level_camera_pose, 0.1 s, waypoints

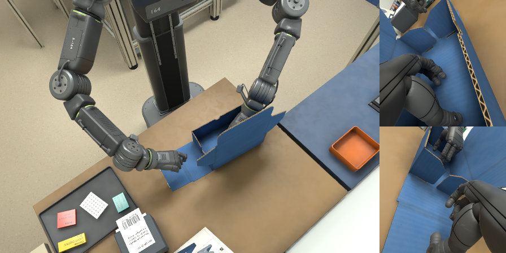R -110 893 339, 11 99 2, 98 -11 19, 29, tips 13 11 90, 13 68 92, 5 37 63, -8 34 55, -18 33 50. L 107 924 460, 0 100 0, 69 0 73, 56, tips 13 -4 104, 20 -75 105, 5 -70 104, -8 -34 54, -18 -33 49. Base. Camera 938, -5 88 47, 100 6 0
R473723335511599502598489519029t500500500i500500500m500500500r500500500l500500500 L527731365500600500569500573056t500500500i500500500m500500500r500500500l500500500 B500500500

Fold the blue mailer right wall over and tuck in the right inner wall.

R466734328514599501599486506029t501500500m499500500r500500501l501500500 L527734366500600501569499572052t500497500i500504500m500497501l499500499
